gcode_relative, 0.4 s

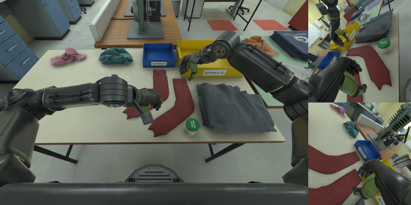R 548 -157 116, 0 1 -100, 86 52 0, 40, tips 15 20 124, 21 74 126, 4 74 125, -13 75 122, -27 77 110. L 355 11 91, 1 -1 -100, -69 72 -2, 40, tips 15 -19 124, 21 -75 125, 4 -74 125, -12 -75 122, -27 -77 109. Base. Head 0 54. Camera 96 -1 513, 59 0 -81, 0 -100 0

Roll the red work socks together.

T1 G91 G1 X29.3 Y6.6 Z-44.7 A0.0 B0.1 C2.8 S39.9
T2 G91 G1 X-22.6 Y-30.6 Z-31.9 A-0.1 B0.1 C-6.1 S40.8
